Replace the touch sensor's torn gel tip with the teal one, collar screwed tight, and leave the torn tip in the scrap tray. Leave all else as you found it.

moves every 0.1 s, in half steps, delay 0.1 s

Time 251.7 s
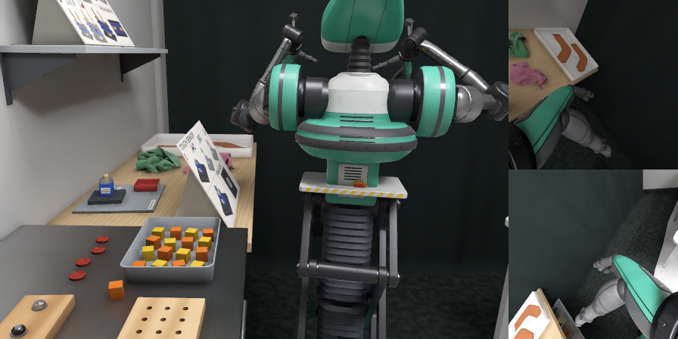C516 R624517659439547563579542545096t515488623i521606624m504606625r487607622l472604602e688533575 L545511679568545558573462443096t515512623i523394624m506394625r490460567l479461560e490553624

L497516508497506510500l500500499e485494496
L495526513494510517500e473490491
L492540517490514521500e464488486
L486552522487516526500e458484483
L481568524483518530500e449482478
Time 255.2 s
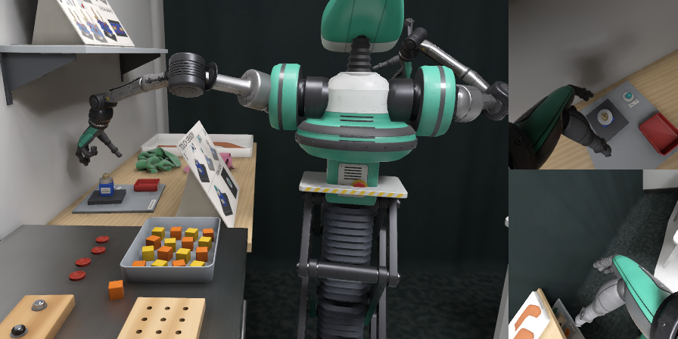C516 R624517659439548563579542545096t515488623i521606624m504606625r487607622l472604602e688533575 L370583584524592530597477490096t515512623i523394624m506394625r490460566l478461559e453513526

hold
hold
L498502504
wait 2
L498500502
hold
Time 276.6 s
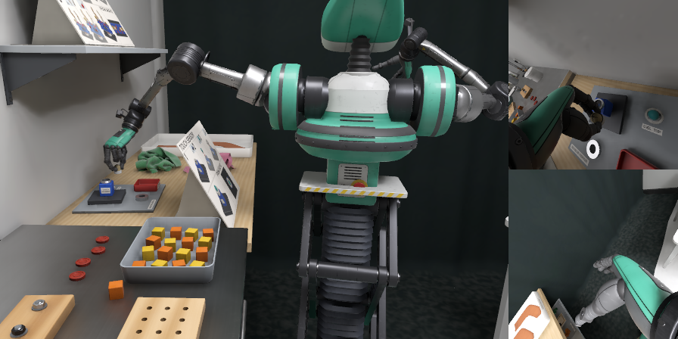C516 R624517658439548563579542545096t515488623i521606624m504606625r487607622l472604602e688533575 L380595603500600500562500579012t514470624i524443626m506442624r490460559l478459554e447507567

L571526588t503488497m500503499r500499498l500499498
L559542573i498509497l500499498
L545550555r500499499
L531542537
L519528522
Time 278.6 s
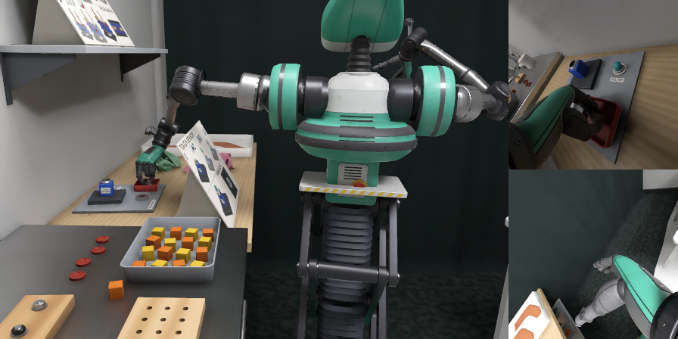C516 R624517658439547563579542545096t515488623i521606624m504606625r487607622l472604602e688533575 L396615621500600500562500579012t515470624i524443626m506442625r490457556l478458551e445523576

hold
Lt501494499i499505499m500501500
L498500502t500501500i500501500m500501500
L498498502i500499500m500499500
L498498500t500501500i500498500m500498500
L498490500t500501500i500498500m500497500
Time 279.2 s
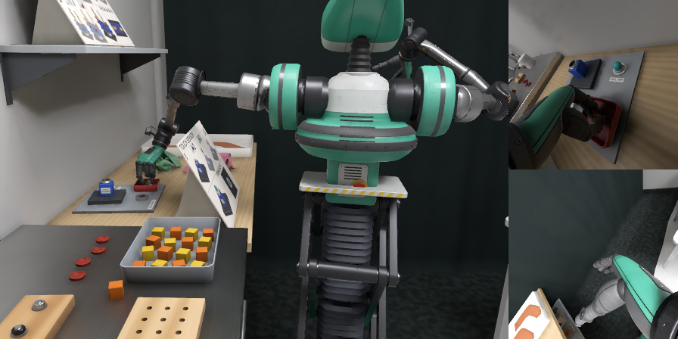C516 R624517658439547563579542545096t515488623i521606624m504606625r487607622l472604602e688533575 L396615621500600500562500579015t514472625i524442626m506441625r490457556l478458551e445523576

L500480500t500502500i500497500m500497500
L500470502t500507500i500489499m500490500r500502503l501502502
L494466501500502500500t501512500i499486499m500486500r500503504l501502503
L470478500500512500500t501512500i500485500m500486500r500502507l500502506
L443494497500524500500t500506500i500491500
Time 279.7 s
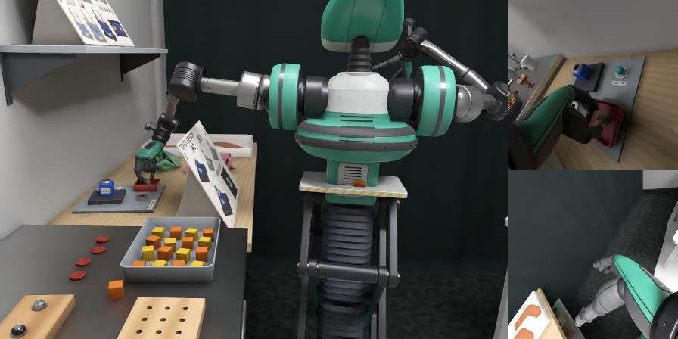C516 R624517658439547563579542545096t515488623i521606624m504606625r487607622l472604602e688533575 L395609621500600500563500578038t515481625i524428625m506428626r490460560l479460554e445519574

L425504495500532500500t500501500i500496500r500500504l500500503
L415504496500536500500r500500502l501500502
L411504497500538500500r500500502
L413504498500538502500l501500502
L419504498502536502500l500500501
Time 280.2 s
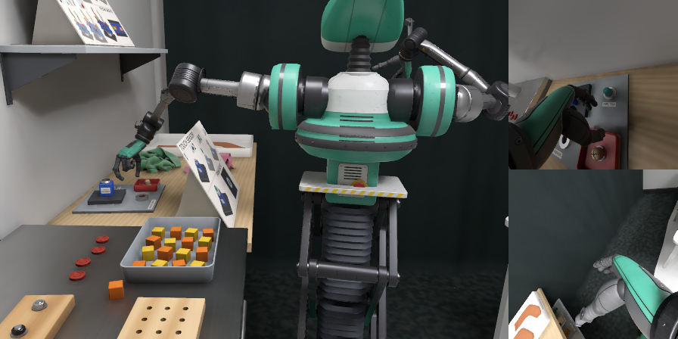C516 R624517658439547563579542545096t515488623i521606624m504606625r487607622l472604602e688533575 L375609620501600499583500556047t515484625i524422626m506422626r490460565l479461559e445523575

L425502497502532502500
L443502499500524502500
L464504500500514502500
L482502502
hold
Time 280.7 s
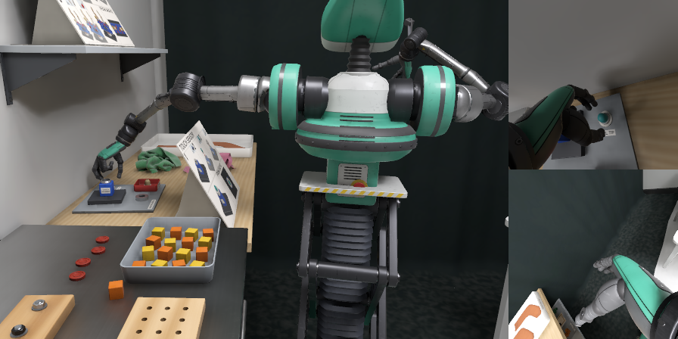C516 R624517658439548563579542545096t515488623i521606624m504606625r487607622l472604602e688533575 L361610619500600500593500538047t515484625i524422626m506422626r490460566l479461559e445530577

hold
hold
L498502500500502500500
hold
L500500500500500500500
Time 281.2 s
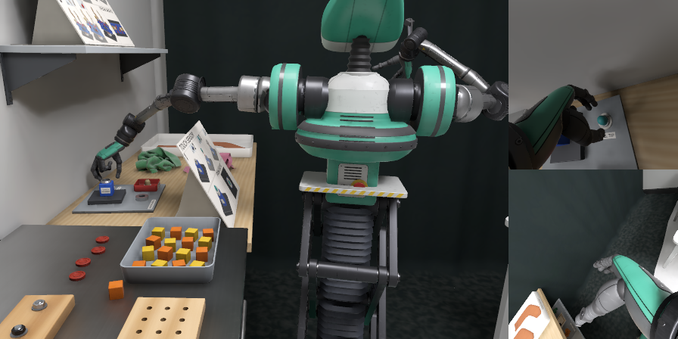C516 R624517658439547563579542545096t515488623i521606624m504606625r487607622l472604602e688533575 L361610619500600500593500537047t515484625i524422626m506422626r490460566l479461559e445529577

hold
hold
L502516502t500497500i500503500m500503500
L504530502t500495500i500505500m500505500
L502534502t500495500i500505500m500505500
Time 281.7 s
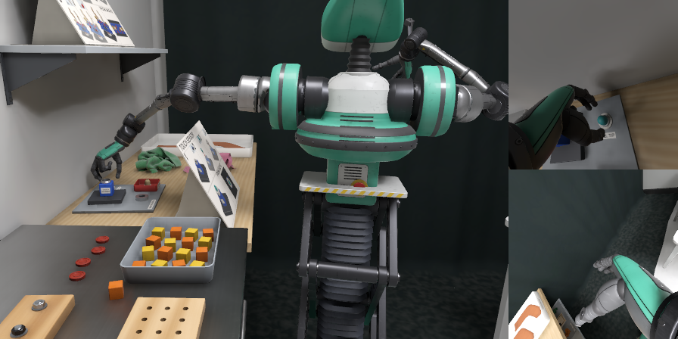C516 R624517658439547563579542545096t515488623i521606624m504606625r487607622l472604602e688533575 L361611619500600500593500537044t515483625i524424626m506424626r490460566l479461559e445531577

L500528500t500495500i500505500m501505500
L498518500t500495500i500505500m501505500
L500510500t500495500i500506500m500505500
Lt500495500i500506500m500506500
Lt500495500i500506500m500506500
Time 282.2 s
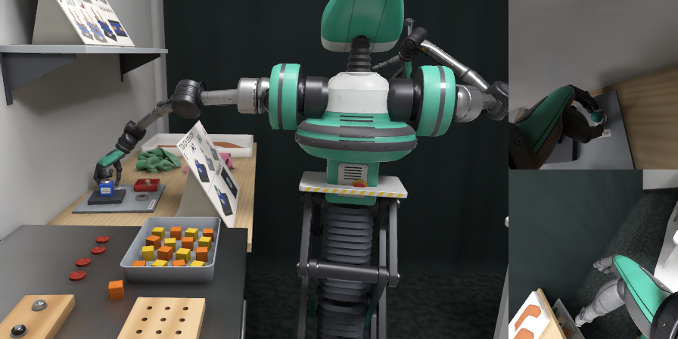C516 R624517658439547563579542545096t515488623i521606624m504606625r487607622l472604602e688533575 L362616619500600500593500537027t515475625i524433626m506432626r490460566l479461559e445534578

Lt500495500i500506500m500506500
Lt500495500i500506500m500506500
Lt500494500i500506500m500506500
Lt500499500i500501500m500503500
Lt500494498i499503498m500503498
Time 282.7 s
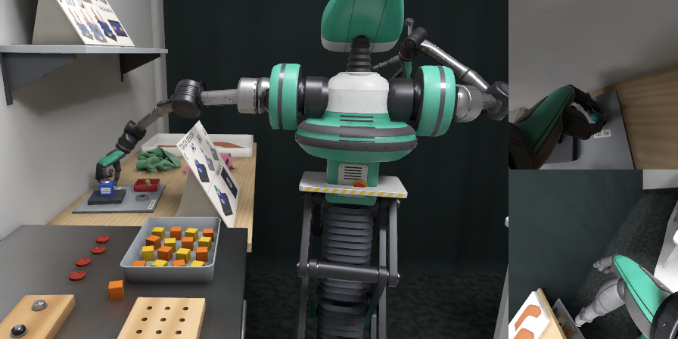C516 R624517658439547563579542545096t515488623i521606624m504606625r487607622l472604602e688533575 L361616619500600500593500537015t515470625i524440626m507440626r490460566l479461559e445534578

L500500502t501489497i499505498m499504497r500500498l500500498
L500494502t501488496i499506498m499505497r500500497l501500497
L500480500t501491498i499505499r500500497
L501460494500492500500m500505498r500500497l501499497
L502440486500484500500i499506498r500500497
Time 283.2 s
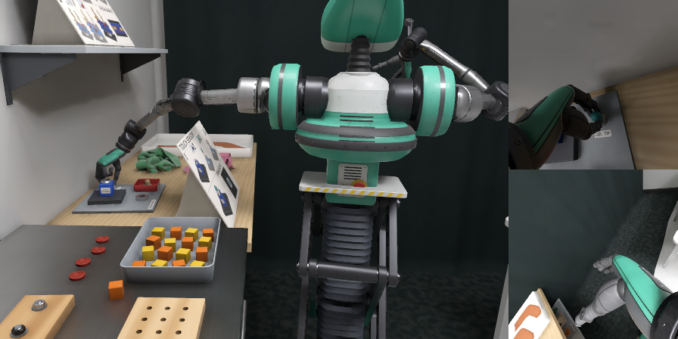C516 R624517659439548563579542545096t515488623i521606624m504606625r487607622l472604602e688533575 L362614619500600500593500538014t515468625i524439626m506440626r490460563l479461557e445530577

L505426475500476500500t501491497r500500497l500500498
L508422465500470498500t501490497i499506498m500505498r500500497l500500498
L514442448500468498500t501489497i499507498m500506498l500499498
L518466431500466498500m500506497r500499498l500499498
L520490419498466498500t501489497r500499498l500499498
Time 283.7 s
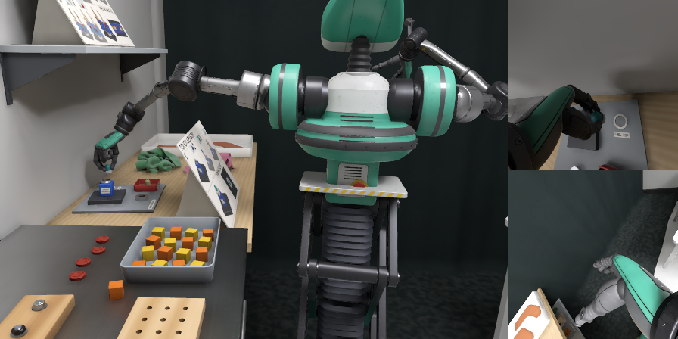C516 R624517659439547563579542545096t515488623i521606624m504606625r487607622l472604602e688533575 L364597609499600500581500558013t515468624i524440626m506440626r490460559l479460553e445515572

L520498419500466498500
L518504429500472498500r500499499l500499499
L513504442500476498500
L509504461498484498500
L505500475498490498500r499499499
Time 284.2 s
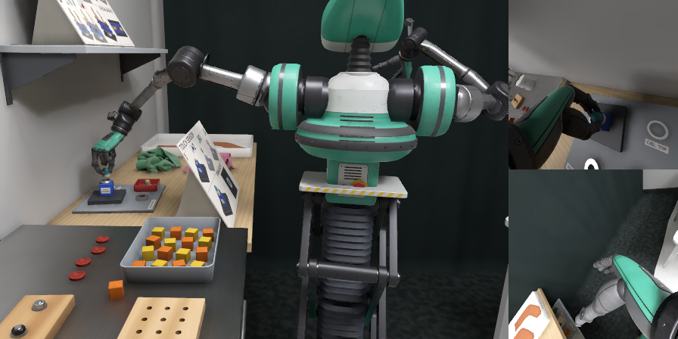C516 R624517658439547563579542545096t515488623i521606624m504606625r487607622l472604602e688533575 L368597592500600501564500577013t515468625i524440626m506440625r490458557l478458551e446508567

L503502490
L502502498500498500500
hold
hold
hold
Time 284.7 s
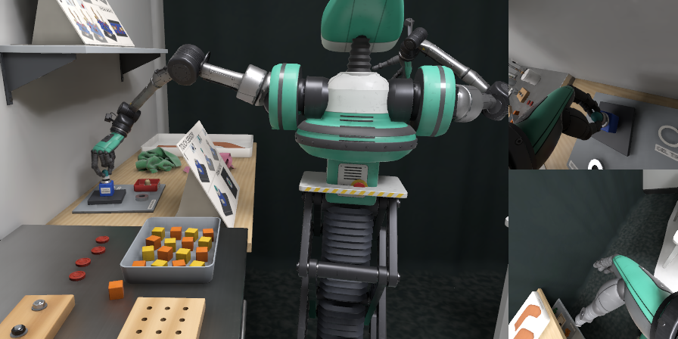C516 R624517658439547563579542545096t515488623i521606624m504606625r487607622l472604602e688533575 L369597589500600500562500579013t515468625i524440626m506440625r489458556l478458551e447507567

L500502500
L502504500498500500500
L502504500
L502506502
L500506502
L498508502
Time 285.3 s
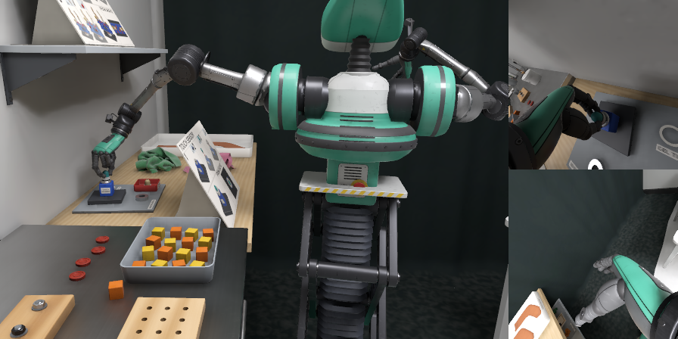C516 R624517658439547563579542545096t515488623i521606624m504606625r487607622l472604602e688533575 L370598589500600499562501579013t515468625i524440626m506440625r489458556l478458551e447507567

L498508500
L500510500
L500510502
L498508502
hold
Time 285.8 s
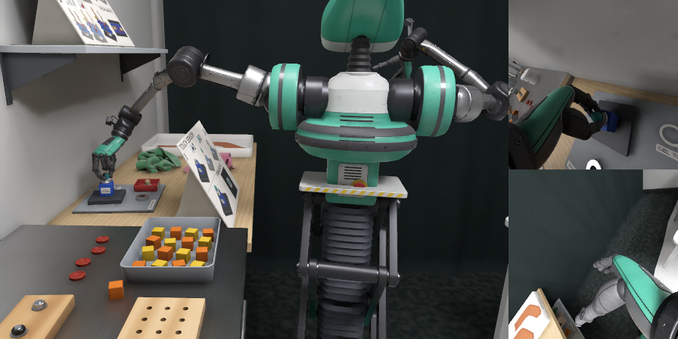C516 R624517658439547563579542545096t515488623i521606624m504606625r487607622l472604602e688533575 L370600589500600499562501579013t515468624i524440626m506440625r489458556l478458551e446509568

L500502500
hold
hold
L498500502t501491497i499505498m500505498r500499500
Lt500497499i499502499m500502499r500499500
Lt500501500i500499500m500499500r500501500
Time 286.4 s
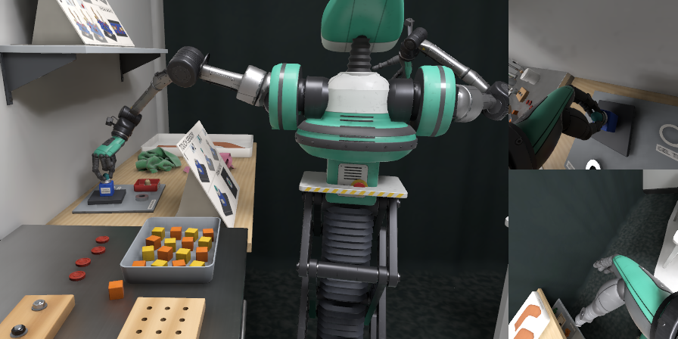C516 R624517658439547563579542545096t515488623i521606624m504606625r487607622l472604602e688533575 L370600589500600499562501579014t515468624i524440626m506440625r490457556l478458551e446509568

L500496502t500501500i500499500m500498500r500501500
L500488500t500502500i500498500m500498500
L498480500t500502500i500498500m500497500
L498472500t500505500i500494500m500494500r500500501l500501501
L504468502t500510500i500489500m500489500r500502503l500500503
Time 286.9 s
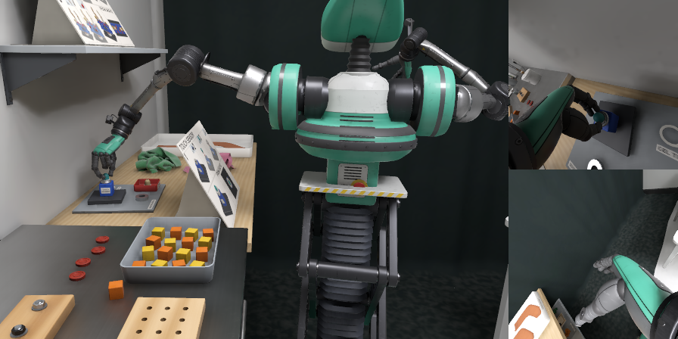C516 R624517658439547563579542545096t515488623i521606624m504606625r487607622l472604602e688533575 L370597589500600499562501579020t515471624i524437626m506437625r490458556l478458551e447507567

L535476504498500498500t500514500i500486500m500486500r500501506l500501503
L569490506t500516500i499484500m500484500r500501504l501502506
L593500507496500497500t500513500i499486500m500486500r500500503l501501503
L602506508496500497500r500500502l500500503
L592528509496500497500r500500502l500500502
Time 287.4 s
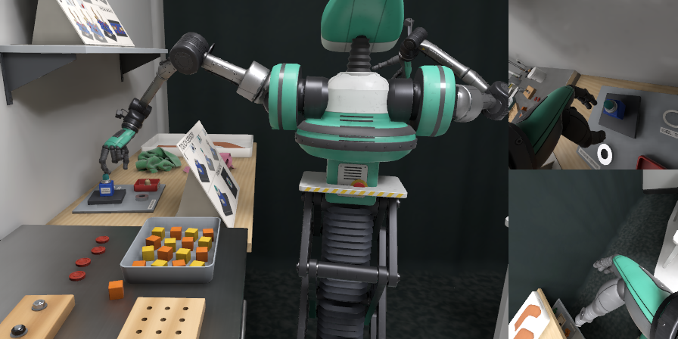C516 R624517658439548563579542545096t515488623i521606624m504606625r487607622l472604602e688533575 L384593590501600497562502579061t515491625i523415626m506415625r490460562l478460557e451495564

L573554507496500497500r500500502
L545576505r500500502
L523582503r500500502l501500501
L510564501
L506540501500500498500
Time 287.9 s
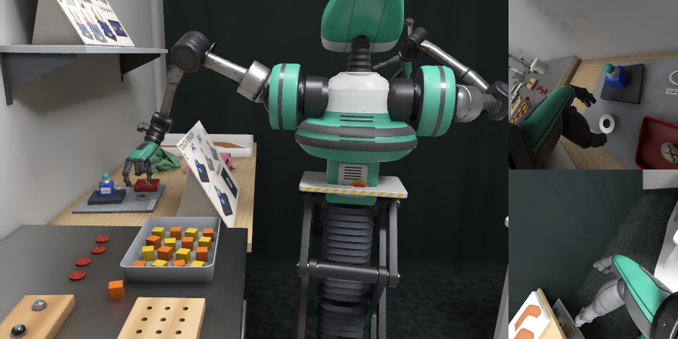C516 R624517659439548563579542545096t515488623i521606624m504606625r487607622l472604602e688533575 L398609591502600495562503578065t515493625i523413626m506413625r490460566l479460559e449501567

L502518500
Ll500501500
hold
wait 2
L500514500t500495500i500504500m500506500
L502526498t500489500i500509500m500511500
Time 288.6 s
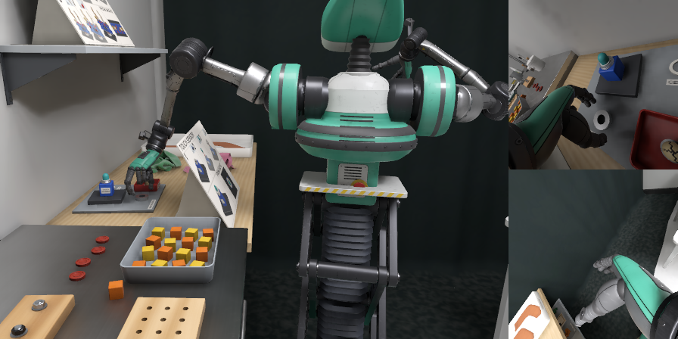C516 R624517658439548563579542545096t515488623i521606624m504606625r487607622l472604602e688533575 L398612591503600495562502578065t515493625i523413626m506413625r490460566l479461560e448503568

L502532498t500489500i500510500m500512500
L498526500t500490500i500511500m500512500
L498516502t500490500i500512500m500512500
L498508500t500497500i500510500m500504500
Lt501495499i500501499m500502499r500500499
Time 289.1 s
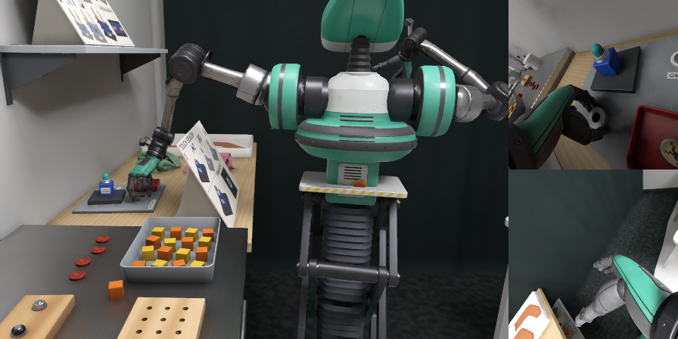C516 R624517658439547563579542545096t515488623i521606624m504606625r487607622l472604602e688533575 L398618590503600495562502578038t515481625i524428626m506428626r490460566l479461560e447506569

L500504502t501487497i499502498m500504497r500500497l501500498
Lt501482496i499504498m500507497
Lt501487497m500506498r500500497l501499497
Lt501491498i500504499m500506498r500500497
Lt501489498i500505499r500500497l501500497
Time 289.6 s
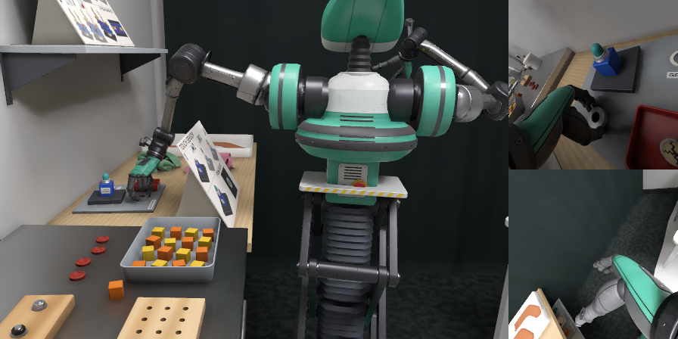C516 R624517658439547563579542545096t515488623i521606624m504606625r487607622l472604602e688533575 L399618591503600495562502578037t515480624i524428625m507428625r490460562l479460556e447507569

Lt501491499i500504500r500500497l500500498
Li499503500m500505499l500500498
L498492502r500499497l500500498
L498478500
L492450501t500488498i500506499m499508498l500499498
L486424500
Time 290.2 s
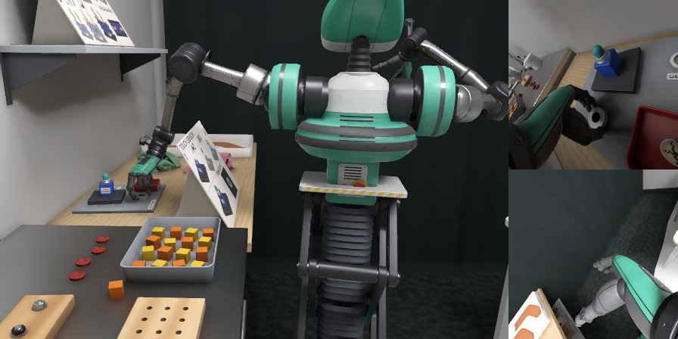C516 R624517659439548563579542545096t515488623i521606624m504606625r487607622l472604602e688533575 L398615590503600495562502578038t515480624i523427625m507428625r490459558l479461553e448503568

L476402501r500499499l500499499
L462398501
L432424500t500487498i499506499r500499499l500499499
L403458498r499499499
L395488496t500486497m500508498r499499499
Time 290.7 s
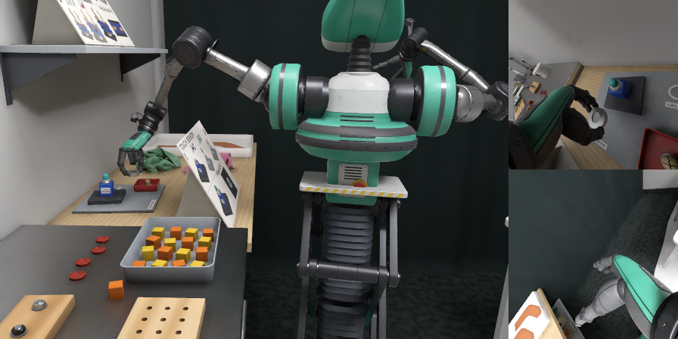C516 R624517658439547563579542545096t515488623i521606624m504606625r487607622l472604602e688533575 L388594590503600495562502579037t515480624i524428625m506428625r490458556l478459551e450497564

L405502497t501484497i499507499m500509498
L433506498t501482496i499508498r500499500
L460504499
L482500500
L492500501m500510497
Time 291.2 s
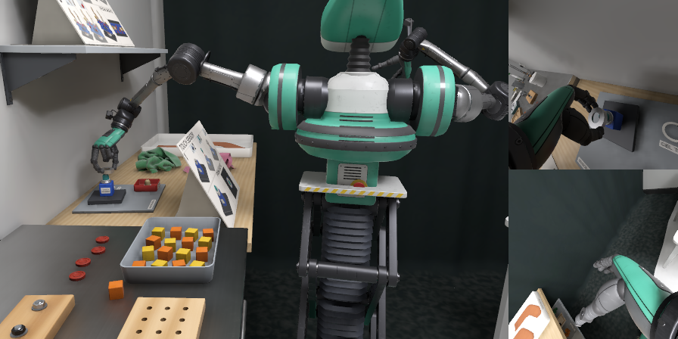C516 R624517658439548563579542545096t515488623i521606624m504606625r487607622l472604602e688533575 L370593590504600495562502579036t515480624i524429625m506429626r490457556l478459551e447508568

hold
hold
hold
hold
hold
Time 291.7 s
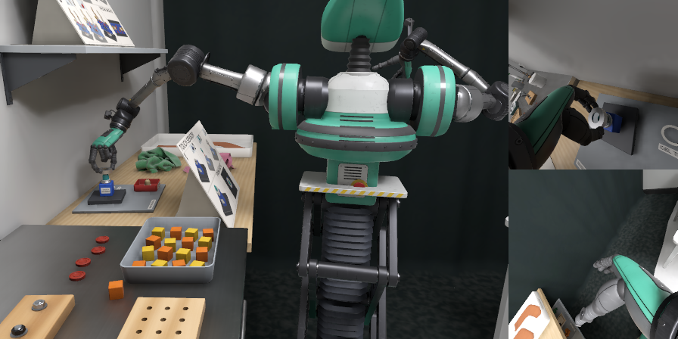C516 R624517658439548563579542545096t515488623i521606624m504606625r487607622l472604602e688533575 L369593590503600495562502578036t515480624i524429625m506429625r490457556l478459551e447508568

L500506500
L500512498
L500518498
L500522500
L500522502
L500522502
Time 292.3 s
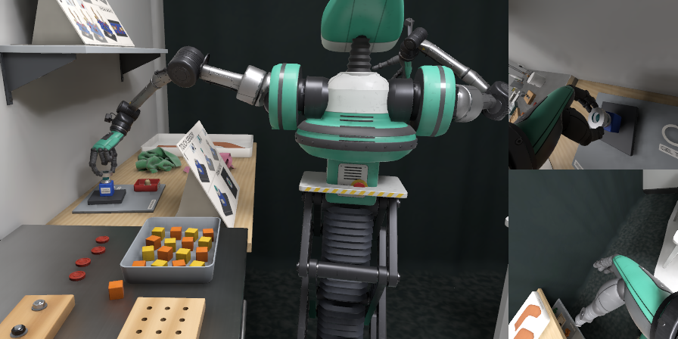C516 R624517658439547563579542545096t515488623i521606624m504606625r487607622l472604602e688533575 L369597589503600495562502578036t515480624i524429625m506429625r490457556l478459551e446510569

L498518500
L498516500
L498512500
L500510500500502500500
L502506500500514500500
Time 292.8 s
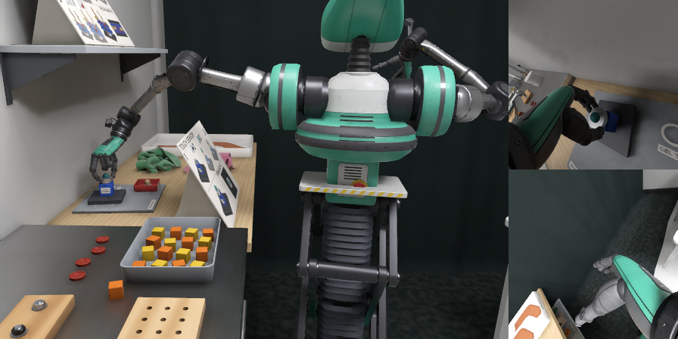C516 R624517658439548563579542545096t515488623i521606624m504606625r487607622l472604602e688533575 L369601589503600495562502578037t515480624i524429625m506429625r490457556l478459551e446512569

L502506500500528500500
L502506502500536500500
L502506502500536500500
L502506500500536500500
L502506500500538498500
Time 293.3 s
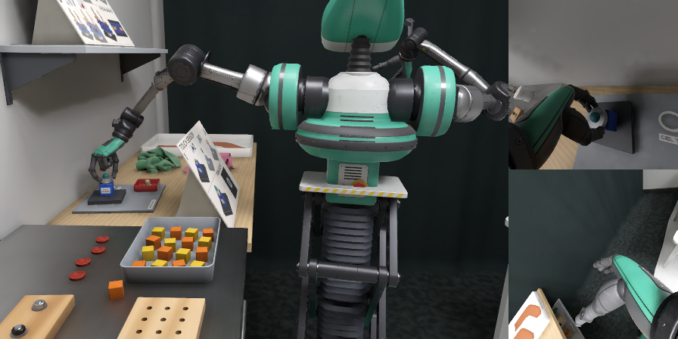C516 R624517658439547563579542545096t515488623i521606624m504606625r487607622l472604602e688533575 L369601589501600494580503560036t516480624i524428625m506429625r490457556l478459551e447505566

L502506500500538498500
L502506502500536500500t498483496
L502506502500522500500
hold
L502506500500502498500
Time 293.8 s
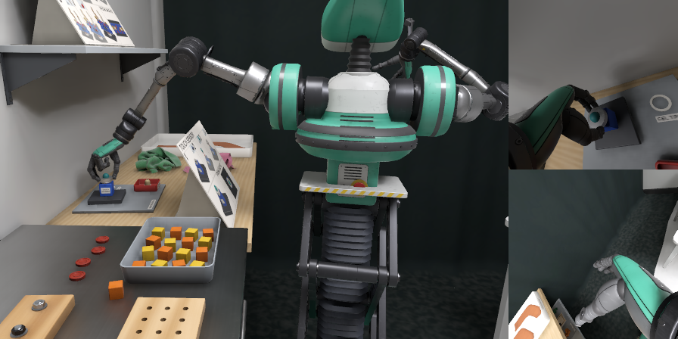C516 R624517658439547563579542545096t515488623i521606624m504606625r487607622l472604602e688533575 L369601589499600494593503538036t516480624i524428625m506429625r490457556l478459551e448502564

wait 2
L502504500t499487498i499506499m500508498
L500502500t500496500i500502500m500503500
Lt500501500i500499500m500499500
L502502500502498500500t500501500i500499500m500499500
L502496500506486501500t500501500i500498500m500498500
